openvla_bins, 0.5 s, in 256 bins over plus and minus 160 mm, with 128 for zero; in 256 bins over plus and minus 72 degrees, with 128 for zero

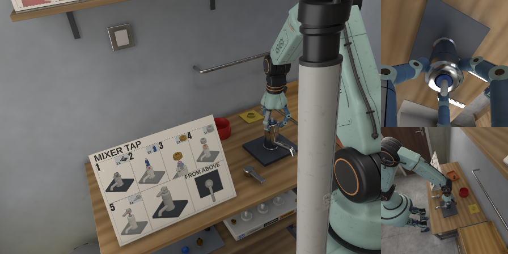R 323 -11 1111, 10 82 57, 37 50 -78, 49, tips 0 -33 146, 27 16 146, -29 15 145. Base. Camera 777, -11 -82 -56

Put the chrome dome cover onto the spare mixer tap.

128 128 128 123 93 104 105 128 115 131 143 136 132 114 137 132 128 128 128
